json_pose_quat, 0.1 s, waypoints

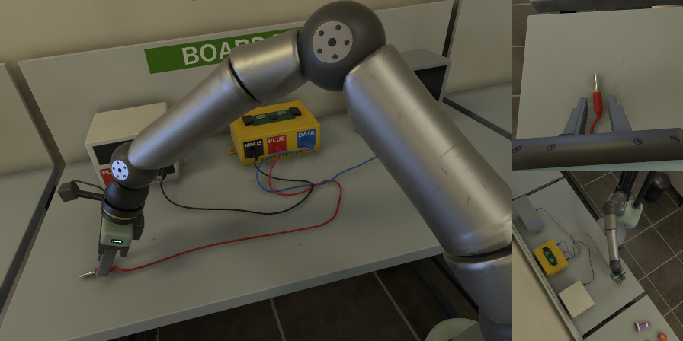R 652 221 885, 27 42 -87, 84 -55 0, 28. Base. Camera 117 344 1377, 57 -60 -57, -76 -65 -8
{"arm": {"position": [0.652, 0.221, 0.885], "rotation": [0.123, -0.850, -0.460, -0.226], "gripper": 0.028}, "base": [0.000, 0.000, 0.000]}

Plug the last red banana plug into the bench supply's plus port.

{"arm": {"position": [0.653, 0.223, 0.877], "rotation": [0.122, -0.850, -0.459, -0.228]}, "base": [0.000, 0.000, 0.001]}
